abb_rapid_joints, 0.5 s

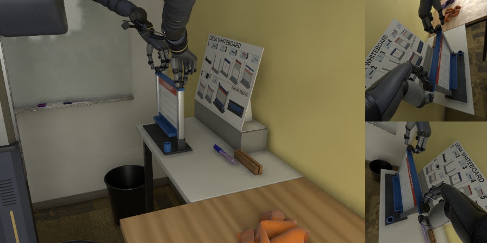R joints 85 44 -116 112 48 -34 42, 477 -93 264, 0 -1 -100, 66 75 -1, 35, tips 15 21 125, 24 71 126, 6 72 125, -10 40 65, -22 40 58. L joints 80 55 -107 108 77 -31 -2, 487 166 265, 0 1 -100, -54 84 1, 34, tips 14 -22 124, 24 -71 125, 6 -71 125, -10 -40 65, -22 -40 57. Torso joints 925. Camera 19 -1165 571, 37 85 -36, 92 -40 0
T_ROB_R: MoveAbsJ [85.3,43.8,-115.8,112.4,48.1,-33.6,42.3], vmax, fine, tool0;
T_ROB_R: g_MoveTo 35.3;
T_ROB_R: Set_thumb [14.7,21.4,124.6];
T_ROB_R: Set_index [23.6,71.5,125.7];
T_ROB_R: Set_middle [5.8,71.8,125.4];
T_ROB_R: Set_ring [-10.1,39.8,65.2];
T_ROB_R: Set_little [-21.8,39.8,58.2];
T_ROB_L: MoveAbsJ [79.7,55.3,-107.3,107.6,77.0,-31.1,-2.1], vmax, fine, tool0;
T_ROB_L: g_MoveTo 33.9;
T_ROB_L: Set_thumb [14.4,-22.5,123.9];
T_ROB_L: Set_index [23.8,-71.5,125.1];
T_ROB_L: Set_middle [6.5,-71.3,124.8];
T_ROB_L: Set_ring [-10.2,-40.4,65.1];
T_ROB_L: Set_little [-22.0,-39.9,57.1];
Set_torso [925.5];

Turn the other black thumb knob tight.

T_ROB_R: MoveAbsJ [97.0,38.1,-131.1,105.2,92.4,-16.2,-9.1], vmax, fine, tool0;
T_ROB_R: g_MoveTo 35.6;
T_ROB_R: Set_thumb [14.9,21.0,124.6];
T_ROB_R: Set_index [23.6,71.6,125.7];
T_ROB_R: Set_middle [5.8,71.9,125.3];
T_ROB_R: Set_ring [-10.1,39.6,66.1];
T_ROB_R: Set_little [-21.6,38.7,59.5];
T_ROB_L: MoveAbsJ [73.5,56.1,-101.5,114.7,45.3,-40.5,41.4], vmax, fine, tool0;
T_ROB_L: g_MoveTo 33.8;
T_ROB_L: Set_thumb [14.6,-22.6,124.0];
T_ROB_L: Set_index [23.8,-71.0,125.1];
T_ROB_L: Set_middle [6.5,-71.4,124.8];
T_ROB_L: Set_ring [-10.3,-40.4,64.9];
T_ROB_L: Set_little [-21.4,-38.8,59.7];
